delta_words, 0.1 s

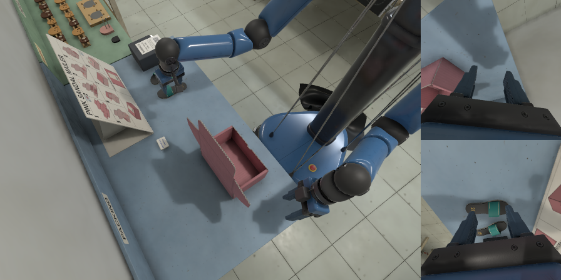R -176 762 608, -13 98 17, -82 0 -58, 57. L 222 754 131, -42 90 -13, -5 -16 -99, 53. Base. Camera 1657, -3 90 43, 100 3 0

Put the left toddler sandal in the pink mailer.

R left 23 down 15 away 22 cw 10 tipright 1 L right 0 tipaway 0 B500500500
